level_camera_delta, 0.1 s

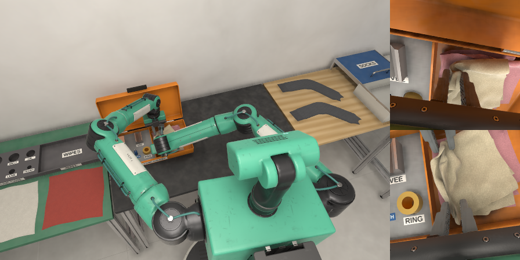R -171 1092 718, -14 87 48, 96 -1 29, 18. L -208 1092 827, 3 99 -13, 96 0 29, 18. Base. Camera 1142, 0 79 61, 100 0 0

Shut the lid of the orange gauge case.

R500466499 L501467500 B500500500
